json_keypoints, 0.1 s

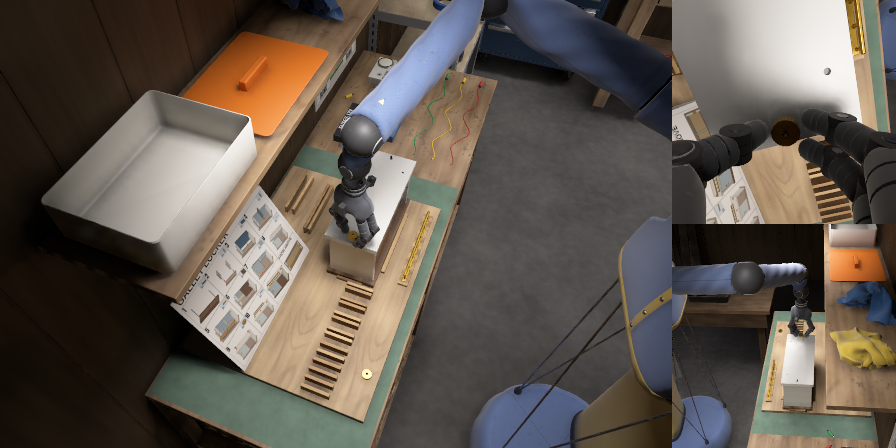R 798 -168 234, 0 0 -100, -87 49 0, 28, tips 0 -26 176, 15 25 178, -15 25 178. Base. Camera 660 635 1332, 14 -59 -79, -98 -21 -1
{"arm": {"points": [797.8, -168.0, 353.7, 818.8, -180.1, 233.8, 776.8, -156.4, 233.7], "thumb": [0.0, -25.9, 176.1], "index": [15.2, 24.7, 178.0], "middle": [-15.2, 25.0, 177.8]}, "base": [0.0, 0.0, 0.000]}

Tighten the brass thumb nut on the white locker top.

{"arm": {"points": [798.9, -167.7, 354.6, 823.1, -169.6, 234.6, 774.6, -166.1, 234.6], "thumb": [0.0, -26.2, 176.2], "index": [15.2, 24.2, 177.9], "middle": [-15.2, 24.5, 177.7]}, "base": [0.0, 0.1, 0.000]}
